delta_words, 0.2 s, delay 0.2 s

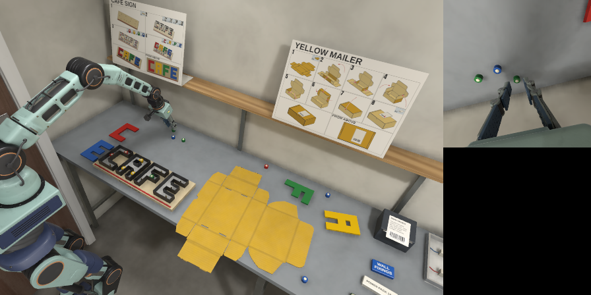R -227 927 1218, 21 91 35, -85 0 52, 33. Base. Camera 1760, 3 66 75, 100 -5 0

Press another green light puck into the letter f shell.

R right 2 down 5 away 2 tipaway 1 B500500500
